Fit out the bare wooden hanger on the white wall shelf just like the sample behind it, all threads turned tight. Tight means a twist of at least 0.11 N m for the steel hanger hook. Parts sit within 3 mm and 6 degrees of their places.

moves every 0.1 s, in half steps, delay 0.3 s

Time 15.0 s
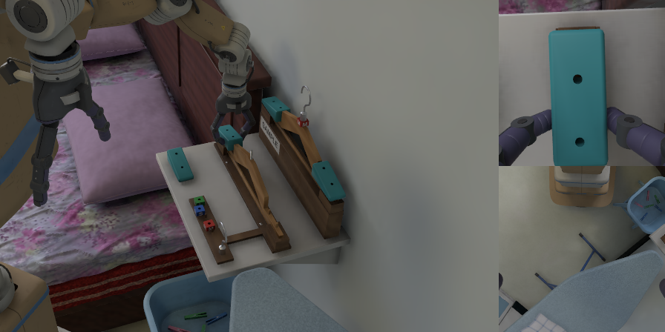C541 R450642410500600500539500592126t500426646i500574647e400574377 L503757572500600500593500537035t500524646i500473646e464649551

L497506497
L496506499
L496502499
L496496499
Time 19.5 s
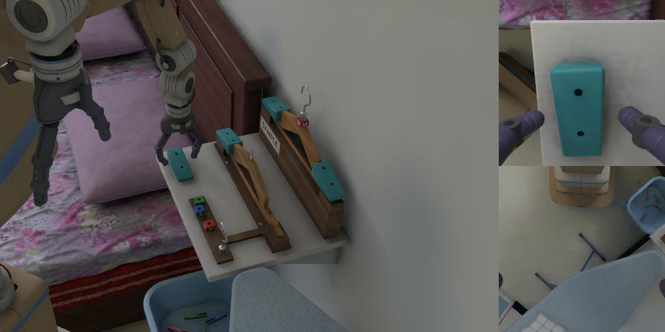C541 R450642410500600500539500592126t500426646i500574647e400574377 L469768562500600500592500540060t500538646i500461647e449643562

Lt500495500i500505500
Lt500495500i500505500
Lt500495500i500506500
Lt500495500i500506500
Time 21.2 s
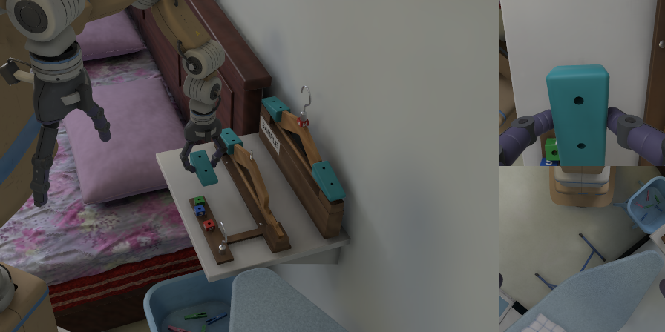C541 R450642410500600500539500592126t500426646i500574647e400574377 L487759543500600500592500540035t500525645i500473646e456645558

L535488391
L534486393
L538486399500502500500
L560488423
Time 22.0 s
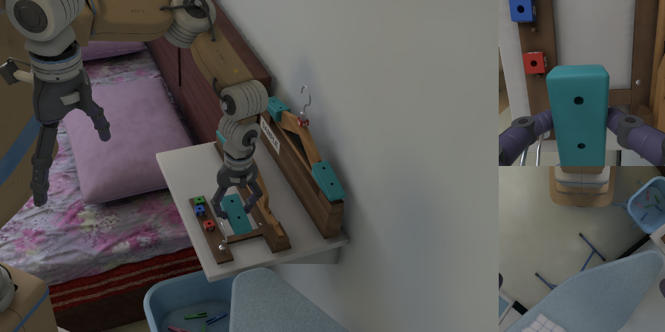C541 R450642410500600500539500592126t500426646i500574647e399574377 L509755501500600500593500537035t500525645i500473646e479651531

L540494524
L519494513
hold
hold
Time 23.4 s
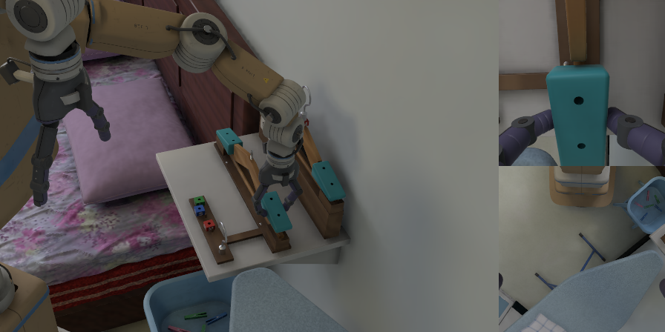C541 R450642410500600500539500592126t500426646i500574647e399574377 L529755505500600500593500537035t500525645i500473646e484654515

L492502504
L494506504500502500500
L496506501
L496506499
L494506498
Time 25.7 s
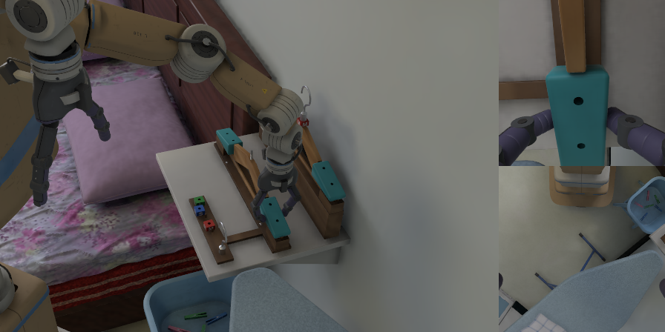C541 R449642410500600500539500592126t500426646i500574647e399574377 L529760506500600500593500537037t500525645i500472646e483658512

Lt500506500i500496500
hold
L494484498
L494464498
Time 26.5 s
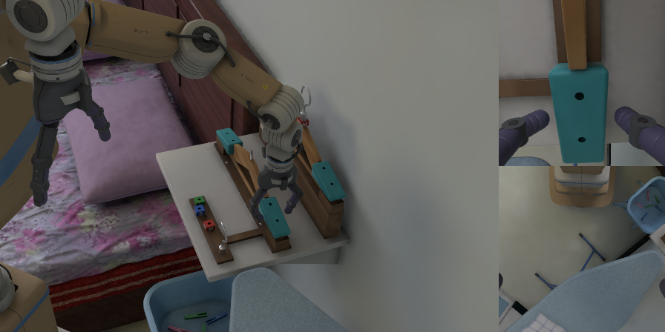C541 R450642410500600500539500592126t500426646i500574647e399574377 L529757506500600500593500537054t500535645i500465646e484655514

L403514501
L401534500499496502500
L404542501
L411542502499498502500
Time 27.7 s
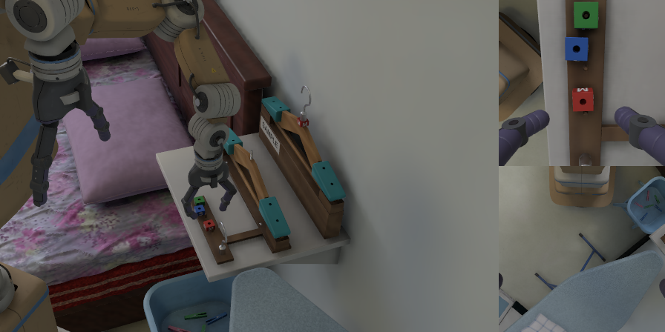C541 R449642410500600500539500592126t500426646i500574647e400574377 L491760507500600500592500540054t500535645i500465646e471653542

L499496497
hold
hold
hold
L498506499t500496500i500505500
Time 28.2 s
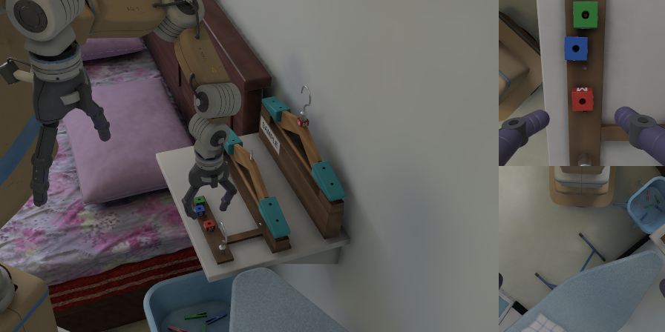C541 R449642410500600500539500592126t500426646i500574647e400574377 L491760507500600500592500540054t500535645i500465646e471653542

L498516499
L498524499t500496500i500505500
L498526499t500496500i500505500e508512484
L498526499t500496500i500505500
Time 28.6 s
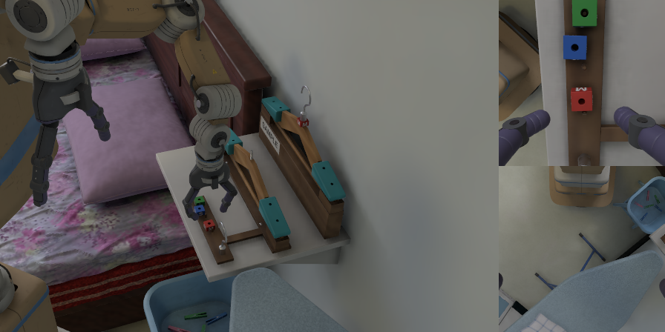C541 R449642410500600500539500592126t500426646i500574647e400574377 L491761507500600500591500540050t500534646i500467647e471653542

L499522497t500496500i500505500
L496518499t500496500i500505500
L496510501t500496500i500505500
L496504499t500496500i500505500
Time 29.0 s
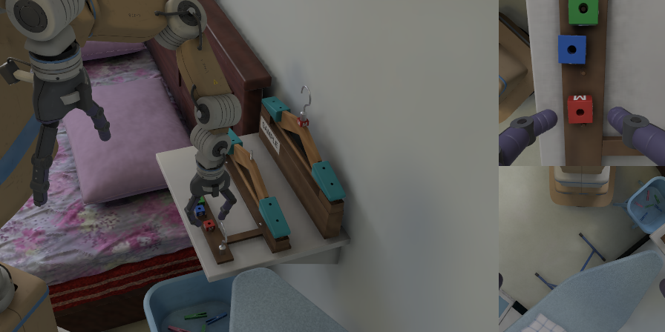C541 R450642410500600500539500592126t500426646i500574647e400574377 L491767507500600500592500540040t500529646i500473647e472656539

Lt500496500i500505500
Lt500496500i500505500
Lt500496500i500505500
Lt500496500i500505500
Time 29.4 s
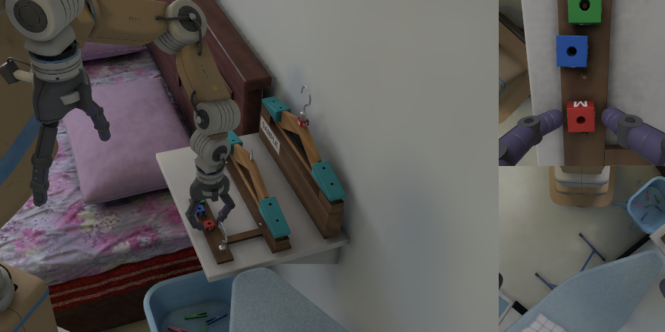C541 R449642410500600500539500592126t500426646i500574647e400574377 L491770507500600500592500540029t500524646i500478647e472658538

L498496499t500496501i500505500
L498492499t500499501i500502500
L498476499t500494498i500511496
L499456502t500486493i500523489
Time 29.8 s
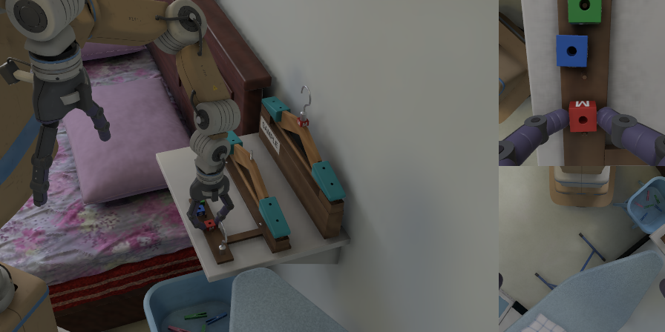C541 R450642410500600500539500592126t500426646i500574647e400574377 L491770507500600500592500540020t500519646i500483647e472658538

L502434511t500479489i500531483
L508418526t500480490i500529484
L515416543t500480491i500530484
L521420558
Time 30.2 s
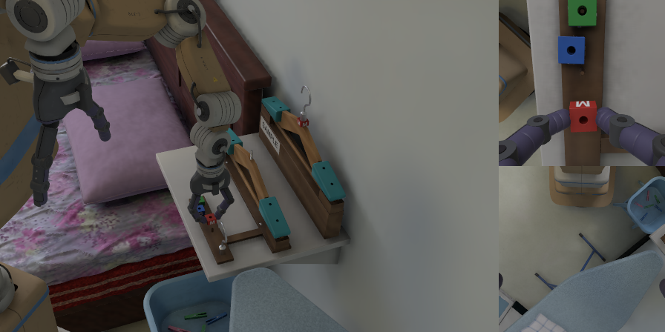C541 R450642410500600500539500592126t500426646i500574647e400574377 L492763507500600500592500540017t500518645i500485646e472655540

L524426567500502500500
L528428568
L533434570
L542442569
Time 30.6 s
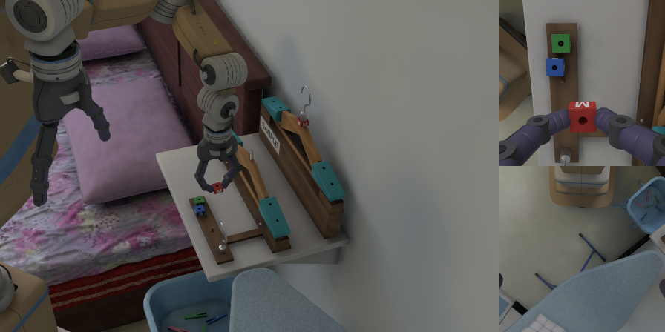C541 R449642410500600500539500592126t500426646i500574647e400574377 L496746518500600500592500540016t500517645i500485646e467646549

L555464563502500501500
L560486552
L552502534
L533508520
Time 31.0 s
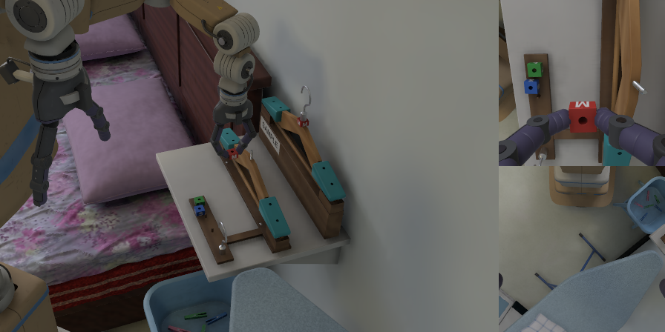C541 R449642410500600500539500592126t500426646i500574647e400574377 L506733535500600499592500540016t500517645i500485646e462640554

L515506507
hold
hold
hold
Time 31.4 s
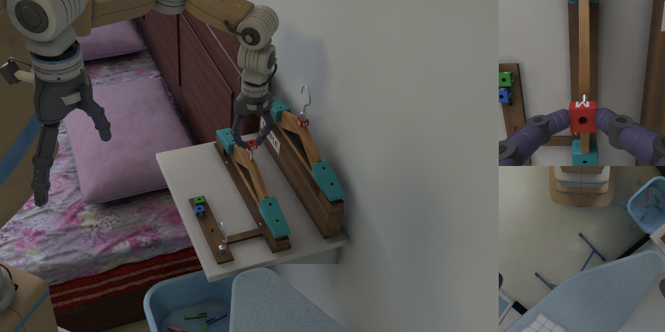C541 R450642410500600500539500592126t500426646i500574647e400574377 L515735540500600500592500540016t500517645i500485646e467641550

hold
L498502499
L496506499
L496508499
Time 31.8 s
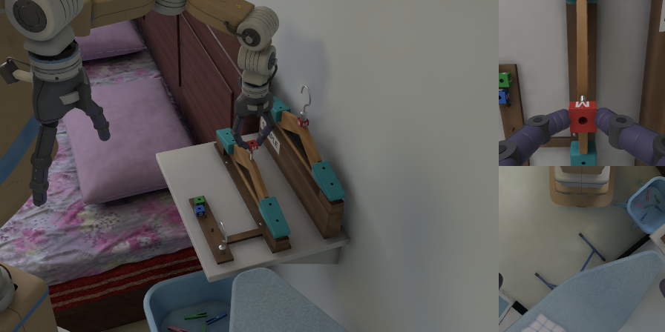C541 R449642410500600500539500592126t500426646i500574647e400574377 L515735540500600500592500539016t500517645i500485646e467641549

L496508499
L494508498
L495506496
L497506497
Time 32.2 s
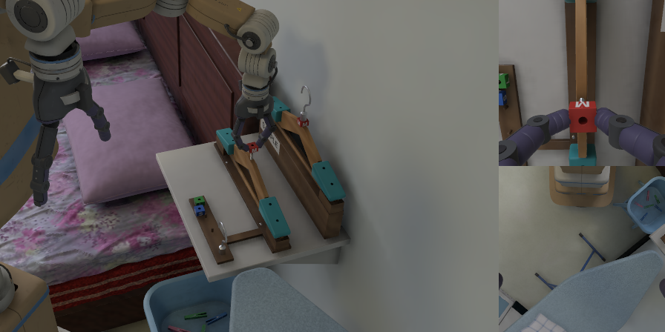C541 R450642410500600500539500592126t500426646i500574647e400574377 L515737540500600500592500540016t500517645i500485646e467642549

L496506499
L496508499
L496508499
L496508499
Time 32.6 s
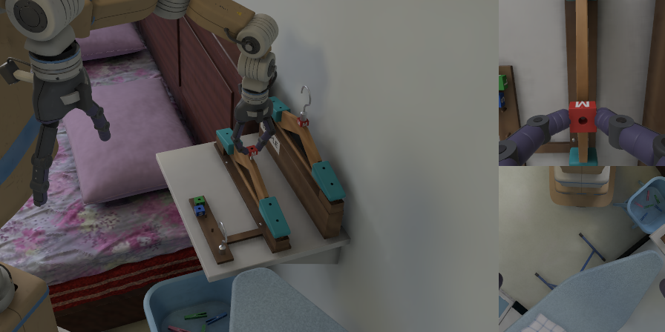C541 R450642410500600500539500592126t500426646i500574647e400574377 L515739540500600500592500539016t500517645i500485646e468643548

L496506499
L496506499
L496508499
L496508499
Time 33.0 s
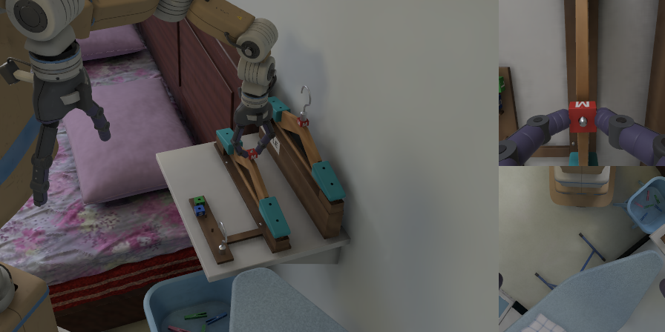C541 R450642410500600500539500592126t500426646i500574647e400574377 L515742540500600500592500539016t500517645i500485646e468644548

L496506499
hold
L496496499
hold
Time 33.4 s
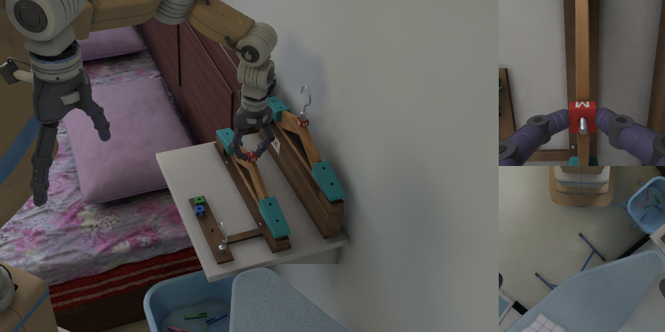C541 R450642410500600500539500592126t500426646i500574647e400574377 L515744540500600500592500540016t500517645i500485646e469645547

hold
hold
hold
hold
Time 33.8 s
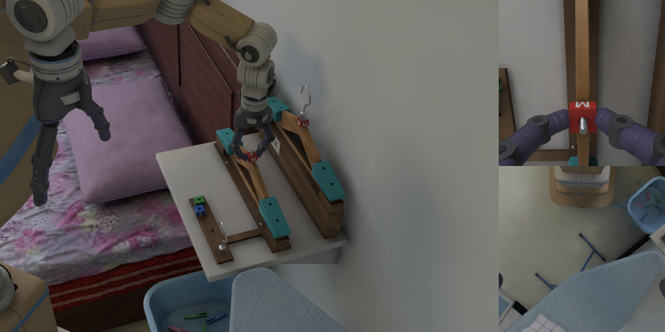C541 R450642410500600500539500592126t500426646i500574647e400574377 L515744540500600500592500540016t500517645i500485646e469645547

Lt500486494i500522490
Lt500496499i500507498
Lt500501500i500499500
Lt500503500i500497500
Lt500505500i500494500
Lt500516500i500483500
Lt500514500
Lt500508500i500489500
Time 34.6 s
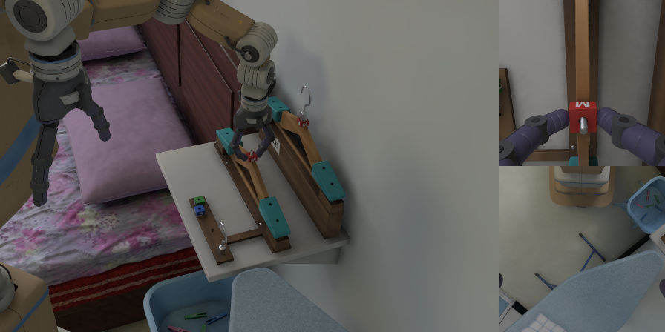C541 R450642410500600500539500592126t500426646i500574647e400574377 L515744540500600500592500539021t500520645i500483646e469645547

Li500496500
hold
L496492499
L497476497
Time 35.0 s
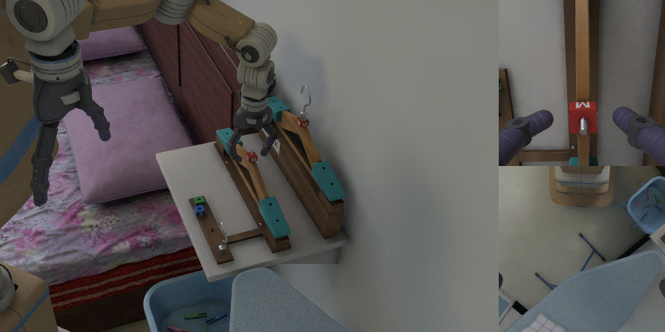C541 R450642410500600500539500592126t500426646i500574647e400574377 L515744540500600500592500539049t500533645i500468646e469645547

L496456494
L491438482
L487432464
L479450436
L474476415
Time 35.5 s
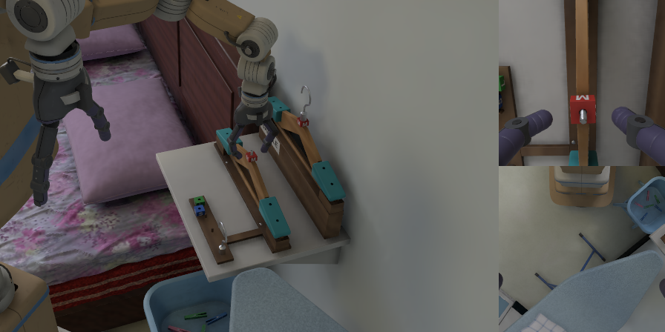C541 R450642410500600500539500592126t500426646i500574647e400574377 L515740540500600500592500539049t500533645i500468646e468643548

L470500408499502502500
L470516408
L469522405
L470520408
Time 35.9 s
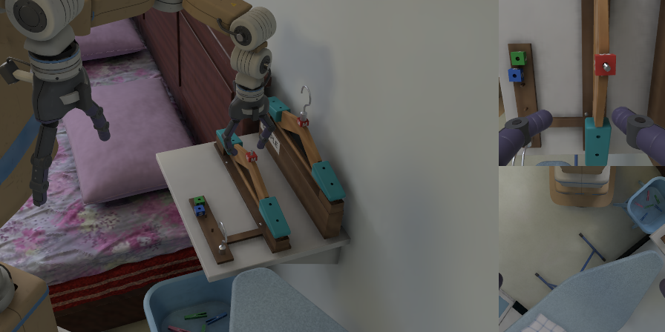C541 R449642410500600500539500592126t500426646i500574647e400574377 L511730527501600501592499540049t500533645i500468646e467640549

L470522408
L471524410e535516446
L473526417
L477528431
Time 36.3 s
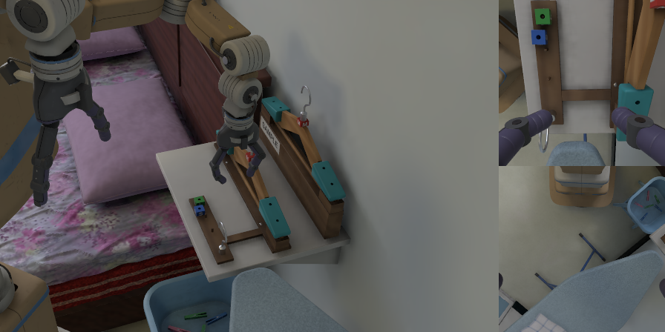C541 R450642410500600500539500592126t500426646i500574647e400574377 L505734507500600500592500539049t500533645i500468646e473644543

L483530456
L491524478
L496512492
hold
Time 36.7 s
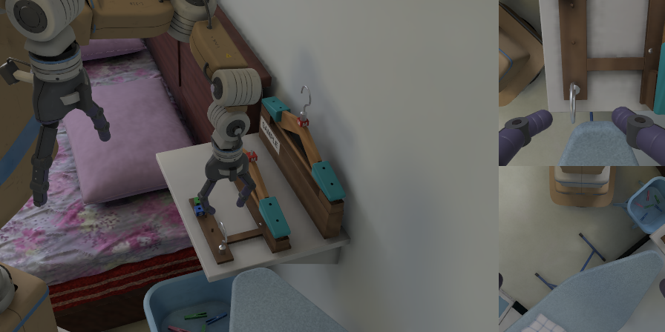C541 R450642410500600500539500592126t500426646i500574647e399574377 L500741490500600500592500539049t500533645i500468646e479648532

L496496501
hold
hold
L498514499501502498500t500496500i500505500
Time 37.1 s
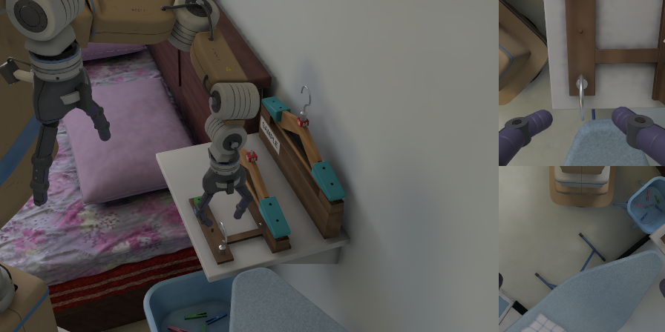C541 R449642410500600500539500592126t500426646i500574647e399574377 L500745487500600500592500539049t500533645i500468646e480650529

L498532499
L496546501500502500500
L496552501t500496500i500505500
L496554499i500505500
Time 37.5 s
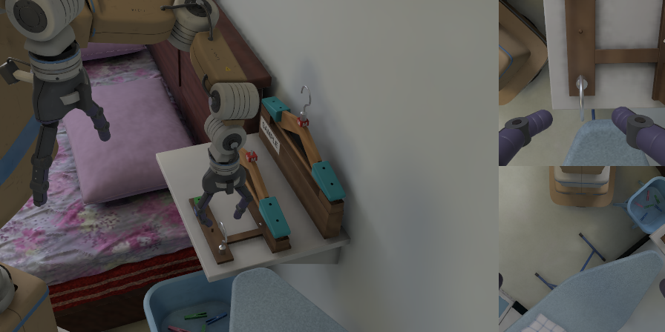C541 R449642410500600500539500592126t500426646i500574647e399574377 L500746487500600500592500538048t500532645i500468646e480651529

L496554499t500496500
L496550499t500496500i500504500
L496546499i500504500
L498532499t500496500i500504500
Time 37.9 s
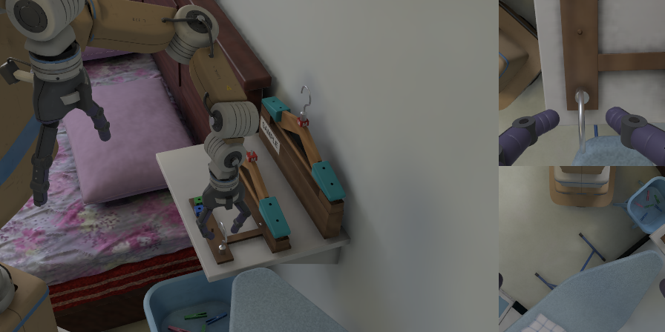C541 R450642410500600500539500592126t500426646i500574647e399574377 L500758487500600500593500537036t500527645i500474646e479657526

L498520499t500496500i500504500
Li500504500
Lt500496500i500504500
Li500504500
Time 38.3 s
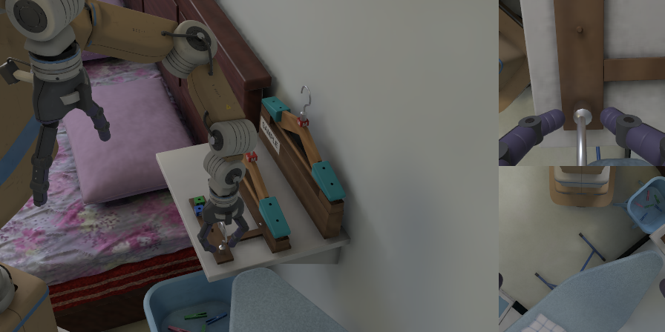C541 R450642410500600500539500592126t500426646i500574647e399574377 L499768487500600500593500537028t500523645i500479646e478663523

Lt500497500i500504500
Lt500497500i500504500
Lt500497500i500504500
L496494499t500496500i500499500
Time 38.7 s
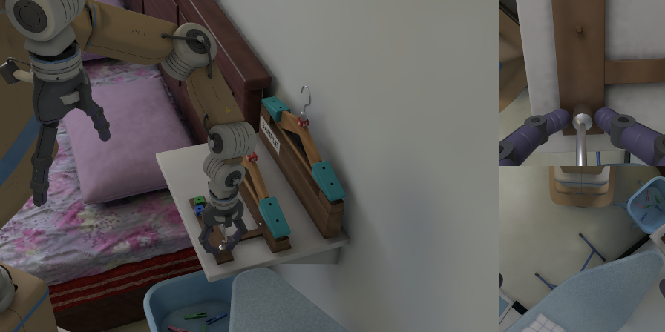C541 R449642410500600500539500592126t500426646i500574647e399574377 L499769487500600500593500537019t500518645i500483646e478664522

L496478499t500499499i500504498
L499458502500498500500t500494497i500512495
L503436516500486500500t500490496i500520492
L507424534500472500500t500489495i500518492
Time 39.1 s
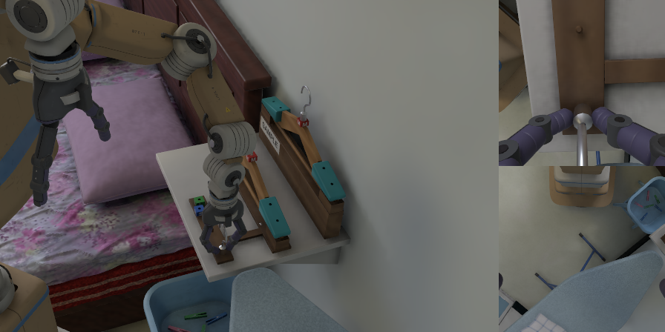C541 R450642410500600500539500592126t500426646i500574647e400574377 L499769487500600500593500537014t500516646i500486647e478663523

L512430557500456500500t500488496
L519440576502442501500t500488495i500516493
L522446585501434503500
L524450586500436500500
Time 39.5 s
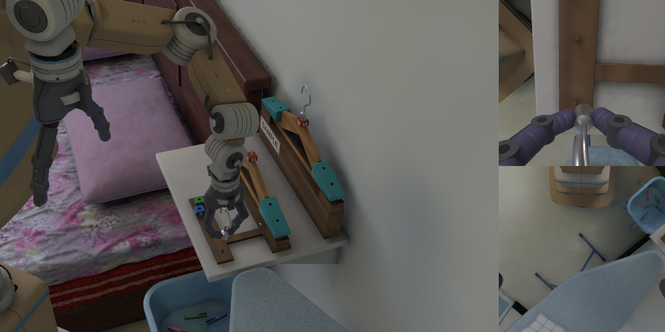C541 R450642410500600500539500592126t500426646i500574647e399574377 L501757491501600500588500547011t500516645i500489645e478657529

L524452586500436500500
L524452586500436500500
L523450588502436501500t500492497i500511496
L522454585502438501500t500496498i500506498
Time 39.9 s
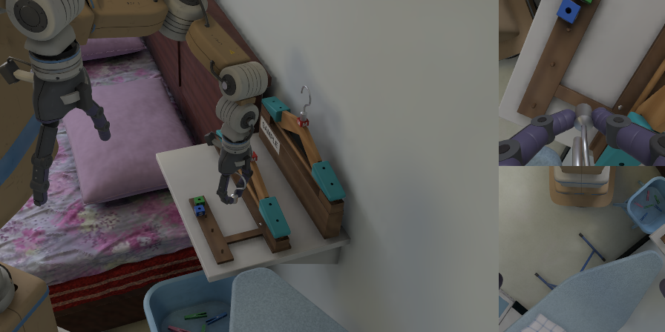C541 R450642410500600500539500592126t500426646i500574647e400574377 L506746509500600500558500581010t500515645i500488646e472650541

L521460581500450500500
L519470574500466500500t500495499e494482506
L512488553503482499500
L507504530503494499500
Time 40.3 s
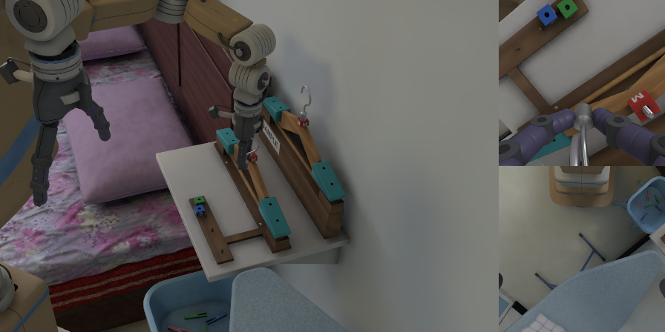C541 R449642410500600500539500592126t500426646i500574647e400574377 L511736528500600500514500599011t500515645i500488646e467645548

L501508511
hold
hold
hold
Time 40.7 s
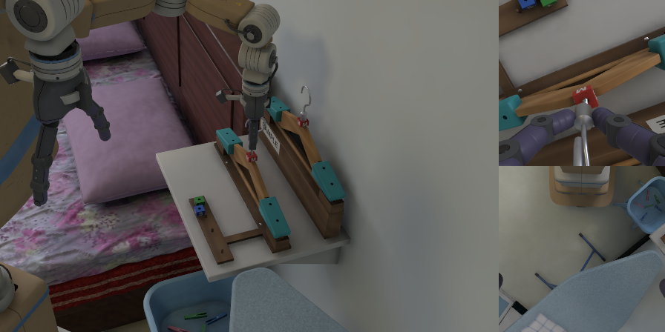C541 R450642410500600500539500592126t500426646i500574647e400574377 L515734540500600500497500600012t500516646i500488646e467643549

hold
hold
L494496498
hold
hold
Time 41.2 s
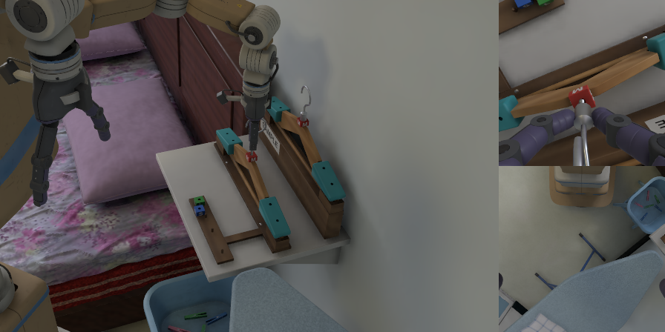C541 R449642410500600500539500592126t500426646i500574647e399574377 L515734540500600500498500600012t500516646i500488646e467643549

hold
L497498497500508500500
L497502497500520500500
L497504497500520500500
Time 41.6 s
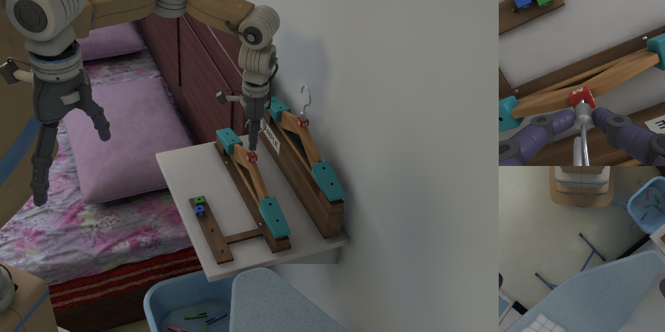C541 R450642410500600500539500592126t500426646i500574647e399574377 L515734540500600500498500600012t500516646i500488646e467643549

L497504497
L496504499
L496504499
L496506499
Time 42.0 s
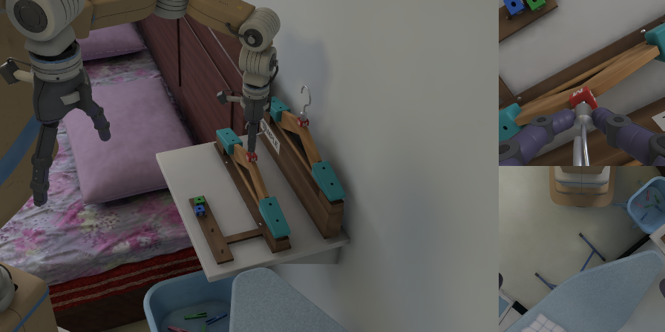C541 R450642410500600500539500592126t500426646i500574647e399574377 L515736540500600500509500600012t500516646i500488646e467643549

L495506496
L495506496
L496504499
L496502499
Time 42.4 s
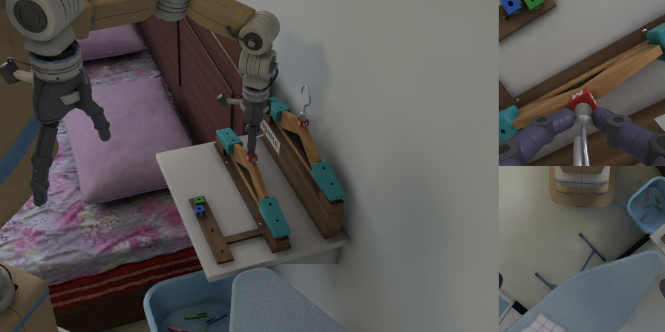C541 R450642410500600500539500592126t500426646i500574647e399574377 L515738540500600500509500600012t500516646i500488646e467644548

Lt500494497
L496496499t500492496i500510496
hold
Lt500492497
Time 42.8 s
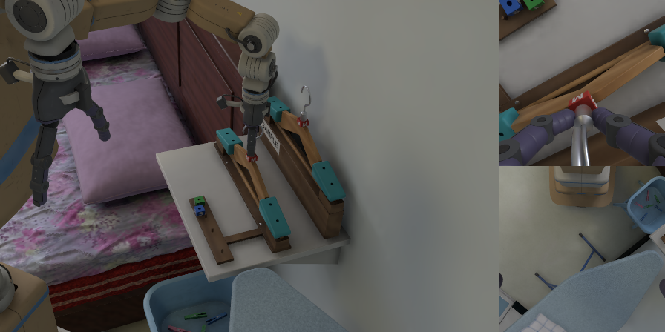C541 R449642410500600500539500592126t500426646i500574647e400574377 L515739540500600500509500600011t500516646i500488646e468645548

hold
hold
hold
L496496499500550500500t500495498i500506498
L496496499500600500500
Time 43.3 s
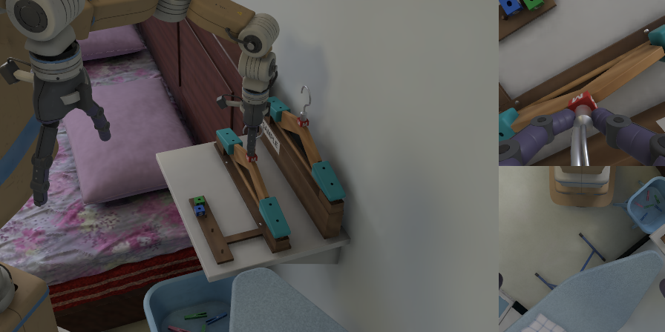C541 R450642410500600500539500592126t500426646i500574647e400574377 L515739540500600500509500600011t500515645i500488646e468645548

L496496499500616500500t500494498i500507498
L496496499500618500500t500493497i500509497
L498496499500620500500t500492497i500511496
L498496499500620500500t500490496i500513495
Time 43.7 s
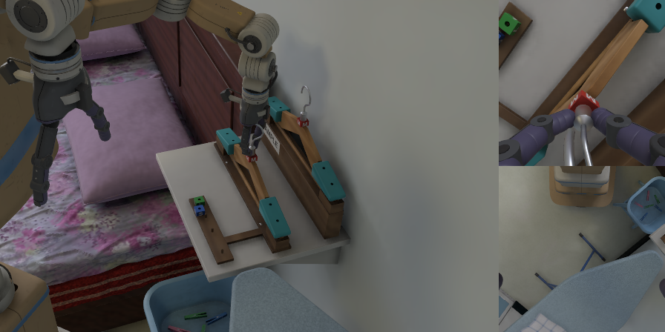C541 R450642410500600500539500592126t500426646i500574647e399574377 L515739540500600500562500578011t500515645i500488646e468644548

L498496499501620498500t500489496i500514494
L496496499499612497500t500488495i500516493
L496496499500572500500t500489495
L496496499500524500500
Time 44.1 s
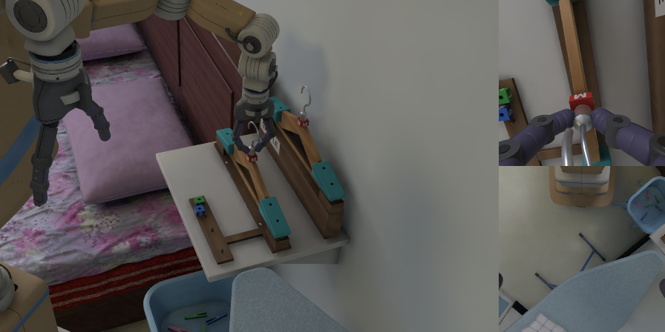C541 R450642410500600500539500592126t500426646i500574647e400574377 L515739540500600500599500512010t500514645i500488646e468643548

L496496499500504500500
hold
hold
Lt500492497i500513495
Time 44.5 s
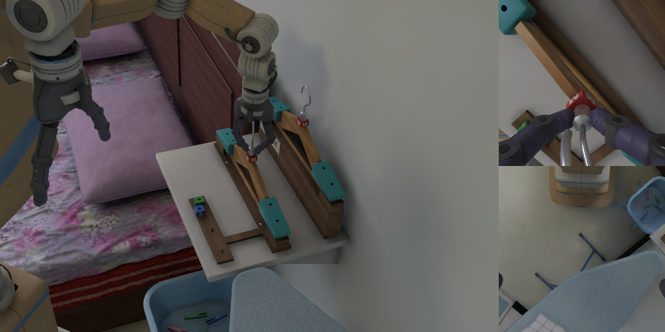C541 R450642410500600500539500592126t500426646i500574647e399574377 L515739540500600500595500469010t500514645i500488646e468643548

Lt500497499i500504499
Lt500501500i500499500
Lt500503500i500497500
Lt500505500i500495500
Lt500507500i500491500
Li500493500
Lt500502501
L496492499500498500500t500500501
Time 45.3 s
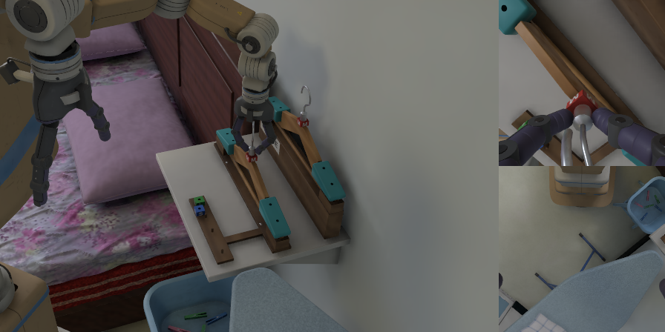C541 R450642410500600500539500592126t500426646i500574647e399574377 L515739540500600500595500469016t500517645i500485646e468643548

L497480497500490500500
L497464497500476500500
L497444497500450500500
L494432498500424500500
